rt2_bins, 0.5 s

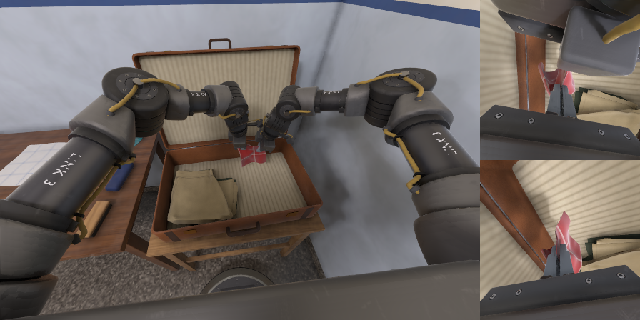R 640 -148 193, 30 19 -94, -95 11 -28, 3. L 642 -74 212, 26 -18 -95, -95 11 -28, 2. Base. Head -6 49. Camera 128 -8 712, 66 -7 -75, -10 -100 0

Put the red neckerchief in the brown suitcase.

0 168 126 94 124 107 156 252 159 124 94 125 107 157 255 128 128 128 128 128
